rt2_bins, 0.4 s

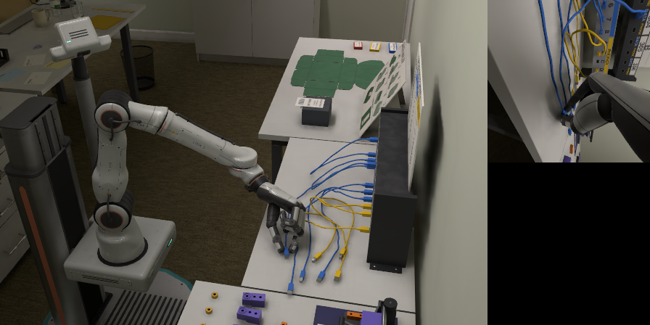R 632 -39 18, 15 -75 -65, 98 20 0, 0, tips 21 51 176, 23 80 178, 9 61 97, -14 57 87, -30 56 78. Base. Camera 846 -1270 1144, -22 81 -55, 97 24 -3

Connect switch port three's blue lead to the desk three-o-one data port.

0 128 128 133 128 128 128 255 128 128 128 128 128 128 128 128 124 127 129 124 127 129 125 128 128 128
